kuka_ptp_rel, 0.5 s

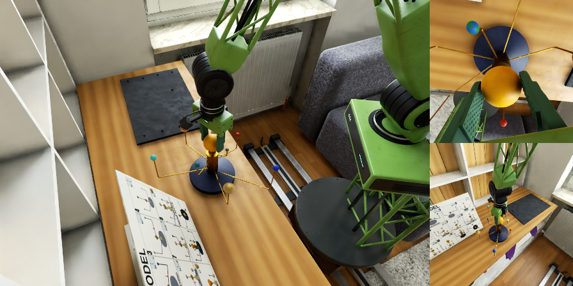R joints -19 31 124 0 25 145, 659 201 165, 0 0 -100, 81 -59 0, 53. Torso joints 636. Base. Camera 581 738 786, 9 -66 -75, -99 -14 1

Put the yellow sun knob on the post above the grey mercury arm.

PTP_REL {A1 0.06, A2 0.02, A3 -0.01, A4 0.22, A5 0.02, A6 21.22}
GRIP(42.9)
